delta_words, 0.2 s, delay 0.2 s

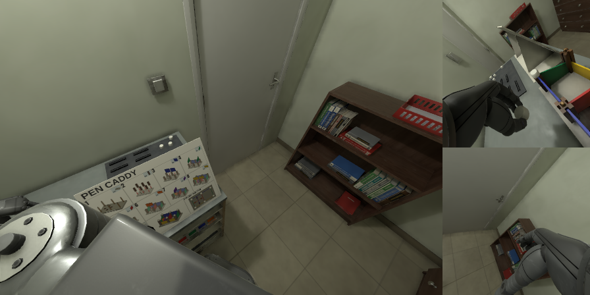R 429 112 255, 0 100 0, 39 0 92, 81, tips 13 -10 103, 18 89 104, 3 90 105, -11 90 102, -24 88 86. L -622 521 147, 0 100 0, -77 0 -64, 17, tips 12 -24 104, 20 -54 105, 5 -52 105, -8 -36 47, -18 -35 43. Base. Head 23 49. Camera 680, 0 75 66, 100 0 0

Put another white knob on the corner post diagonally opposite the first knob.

R left 1 away 1 L left 1 down 1 away 1 tipaway 0 close 15t502483494i499509497m500508496r500501500l500500500 B499489529
